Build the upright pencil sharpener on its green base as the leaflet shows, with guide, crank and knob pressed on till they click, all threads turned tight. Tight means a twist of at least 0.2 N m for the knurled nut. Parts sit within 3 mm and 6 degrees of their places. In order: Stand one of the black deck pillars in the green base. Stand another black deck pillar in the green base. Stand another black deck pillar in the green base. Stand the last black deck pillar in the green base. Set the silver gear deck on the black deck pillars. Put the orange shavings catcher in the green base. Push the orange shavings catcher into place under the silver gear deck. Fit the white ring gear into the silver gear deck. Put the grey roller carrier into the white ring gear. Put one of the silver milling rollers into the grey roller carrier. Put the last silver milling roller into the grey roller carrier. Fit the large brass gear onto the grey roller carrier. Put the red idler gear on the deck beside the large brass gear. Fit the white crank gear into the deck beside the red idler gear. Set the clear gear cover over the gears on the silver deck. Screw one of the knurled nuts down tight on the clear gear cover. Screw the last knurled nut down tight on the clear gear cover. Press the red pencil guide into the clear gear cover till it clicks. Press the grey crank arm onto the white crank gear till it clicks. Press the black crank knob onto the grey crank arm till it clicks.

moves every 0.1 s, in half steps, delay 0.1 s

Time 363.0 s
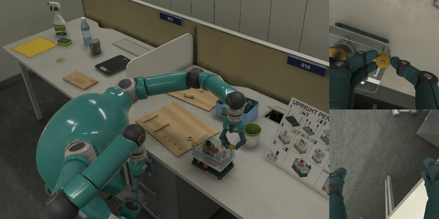C536 R462743468500600500528500596126t500425646i512574647m488574647e412704416 L552765541497600501589503455019t500518646i512482647m488483647e520720605

Lt500493497i500505498m500505498
Lt500482492i500512495m500513494
Lt500474488i500517492m500519492
Lt500480491i500514494m500515494
L500500500t500478490i500515494m500517493
Lt500476488i500517493m500519492
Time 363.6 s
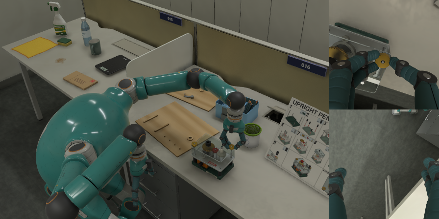C536 R462743468500600500528500596126t500425646i512574647m488574647e412704416 L552766541497600501589503455015t500516645i512484646m488484646e520720605

Lt500475487i500518492m500520491
Lt500474486i500519491m500521490
L500500500500504500500m500521491
L498500501500528500500i500519492
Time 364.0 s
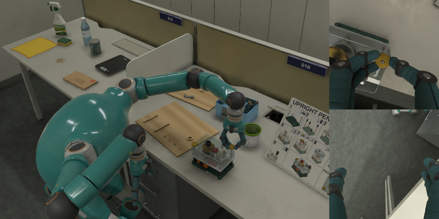C536 R462743468500600500528500596126t500425646i512574647m488574647e412704416 L552766541497600501589503455014t500516645i512485646m488485646e520720605

L498498499500556500500
L498498499500578500500
L498498499500588500500
L498498501499584498500
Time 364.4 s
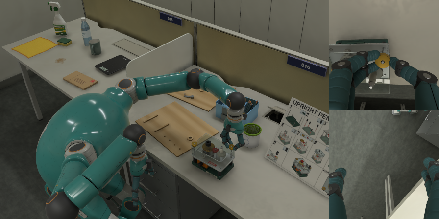C536 R463743468500600500528500596126t500425646i512574647m488574647e412704416 L552766540497600502560503420014t500516645i512485646m488485646e520720605

L498498501499570498500
L498498501502542499500
hold
L500498500500502500500
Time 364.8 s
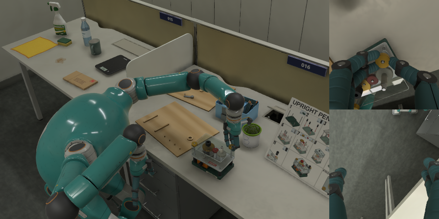C536 R462743468500600500528500596126t500425646i512574647m488574647e412704416 L552766540499600503524503403014t500516645i512485646m488485646e520721604

hold
L501498502500504500500
L501498502500528500500
L498498501499558498500
L498498501499578498500
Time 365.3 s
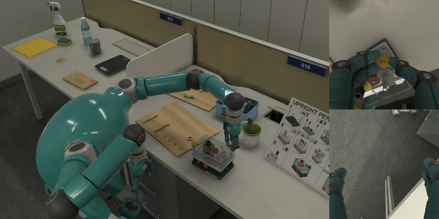C536 R462743468500600500528500596126t500425646i512574647m488574647e412704416 L552766540499600503514503401014t500516645i512485646m488485646e520721604

L499500502500586500500
L501500502500582500500
L501498502500572500500
L501498502500544500500
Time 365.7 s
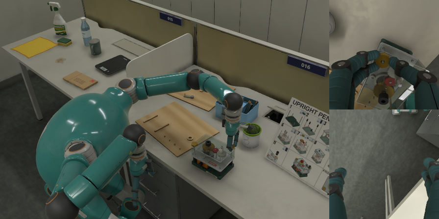C536 R462743468500600500528500596126t500425646i512574647m488574647e412704416 L551766540501600503457503410013t500516645i512485646m488485646e520721605

hold
hold
hold
L502498501499516498500t500473485i500521490m500521490
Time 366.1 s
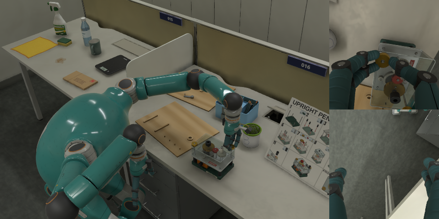C536 R462743468500600500528500596126t500425646i512574647m488574647e412704416 L551766540501600503440503420013t500516645i512485646m488486646e520722605

L502498501499534498500t500472485m500522490
L502498501500540500500
L502498501500538500500
L502498499499524498500
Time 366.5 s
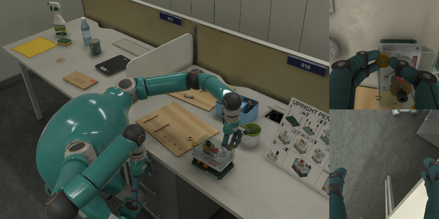C536 R462743468500600500528500596126t500425646i512574647m488574647e412704416 L551766540501600502426503433013t500516645i512485646m488486646e520722606

hold
hold
L502498501500514500500
L502498501500528500500
